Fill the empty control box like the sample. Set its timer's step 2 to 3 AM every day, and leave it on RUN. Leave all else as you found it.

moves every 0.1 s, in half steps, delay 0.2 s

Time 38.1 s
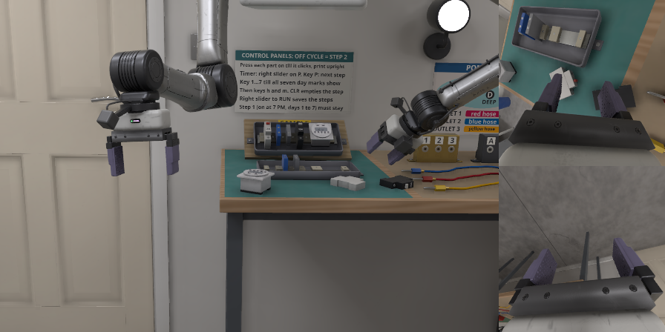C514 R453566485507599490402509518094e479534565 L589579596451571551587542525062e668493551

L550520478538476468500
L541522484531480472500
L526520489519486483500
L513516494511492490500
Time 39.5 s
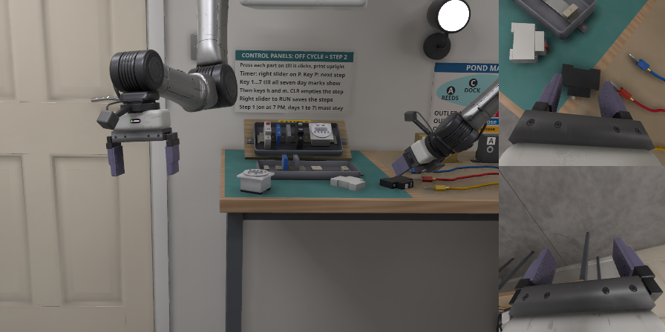C514 R453566485507599490402509518094e479534565 L603587590458564564584500555062e666490544

L501530497
L500530500
L500526500
L500518500
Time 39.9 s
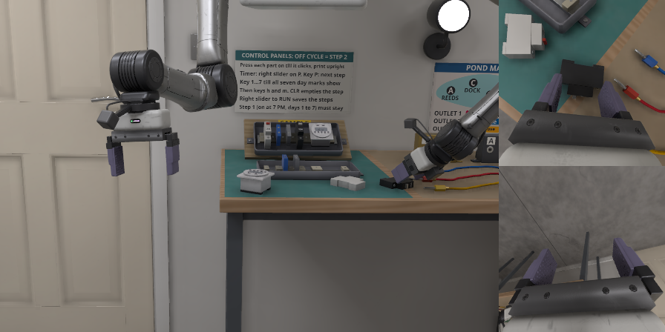C514 R453566485507599490402509518094e479534565 L603593589458564564584500555062e664494545

L502510499
hold
hold
L500500500500500500460
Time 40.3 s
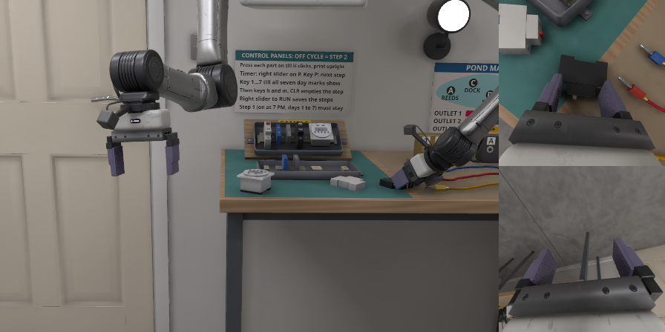C514 R453566485507599490402509518094e479534565 L603596589458564564584500555062e663496545

L500500500500500500460
L500500500500500500460
hold
L500500500500500500460
L500500500500500500460
L500500500500500500490
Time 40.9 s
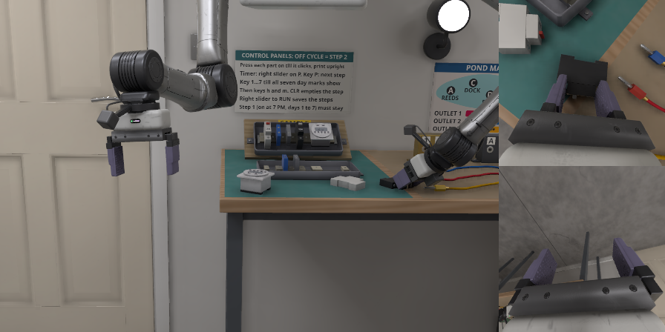C514 R453566485507599490402509518094e479534565 L603596589458564564584500555045e663496545

L500500500500500500490
L500500500500500500490
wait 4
L498492501
L496482501497502503500
L489468506491506510500e507480491
L479458512483512517500e509478490
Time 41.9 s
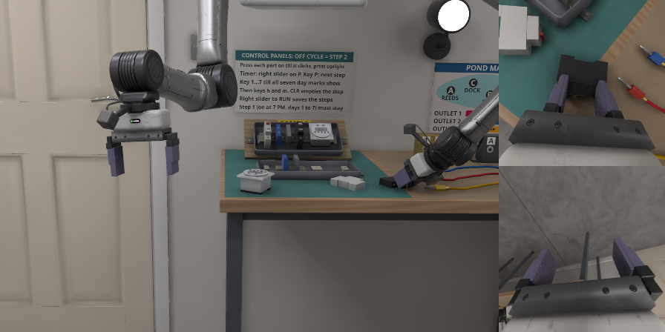C514 R453566485507599490402509518094e479534565 L603594589458564564584501555044e663496545

L464454519472520524500e510482499
L454454525464526531500e512488511
L450458526461528535500e513498531
L448464527459530535500e514506546
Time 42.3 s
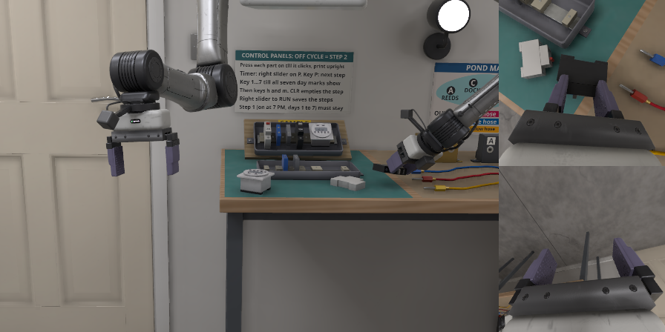C514 R453566485507599490402509518094e479534565 L596584593455569557588526539044e666491545

L449470529454532533500e510512552
L446474527452534534500e506516553
L446476527452534532500e500522555
L446480527450534528500
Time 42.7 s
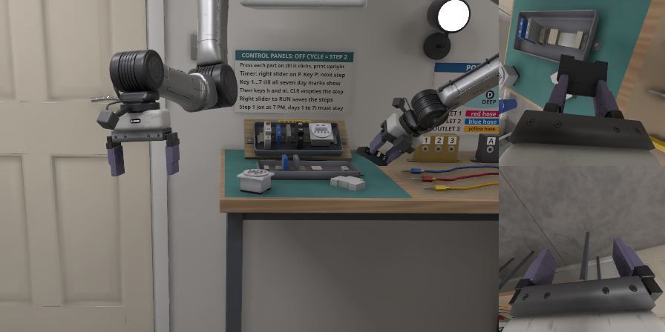C514 R453566485507599490402509518094e479534565 L585578599448573545583556505044e669493555

L446484527450536526500
L445486525449536524500
L445488525448536522500
L446492527448538520500
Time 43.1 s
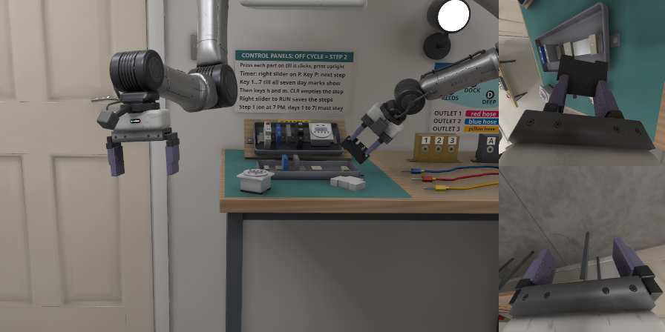C514 R453566485507599490402509518094e478534565 L573574605444576531566565462044e667500567

L446496527447538518500
L446498527448536516500
L447502529447536512500e461544535
L448506527446538510500
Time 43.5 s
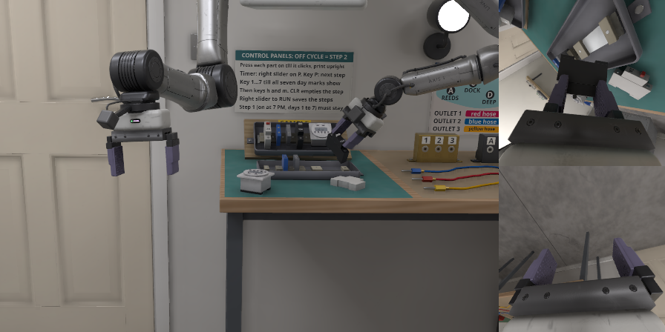C514 R453566485507599490402509518094e479534565 L561573611439578517541549423044e661508577

L449512524448536508500
L452518525451534506500
L459522523459528504500
L469526515469520502500
